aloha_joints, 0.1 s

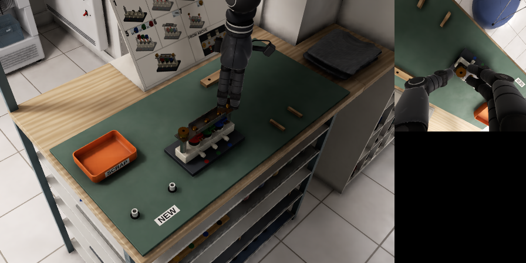R joints 118 29 -114 109 -71 22 48, 718 -98 137, -2 4 -100, -50 86 5, 28, tips 0 -26 176, 15 24 178, -15 24 178. Torso joints 605. Base. Camera 297 534 785, 44 -54 -72, -75 -66 4
[2.065, 0.514, -1.994, 1.906, -1.239, 0.375, 0.841, 0.18, 0.000, -0.026, 0.176, 0.015, 0.024, 0.178, -0.015, 0.024, 0.178, 0.605, 0.000, 0.000, 0.000]

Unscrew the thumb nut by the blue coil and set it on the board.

[2.043, 0.529, -1.957, 1.918, -1.263, 0.345, 1.271, 0.19, 0.000, -0.026, 0.176, 0.015, 0.024, 0.178, -0.015, 0.025, 0.178, 0.605, 0.000, 0.000, 0.000]
